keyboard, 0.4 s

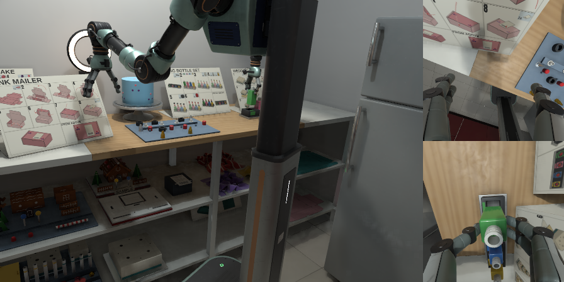R 263 307 1869, 0 100 1, -54 -1 84, 36, tips 0 -27 145, 12 26 146, -12 26 146. L -430 246 1277, 0 100 0, 59 0 81, 126, tips 0 75 145, 12 -74 147, -12 -74 147. Base. Camera 466, 2 32 95, 100 -6 0

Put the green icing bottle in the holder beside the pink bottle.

R> a7 f12 s4 e1 x15
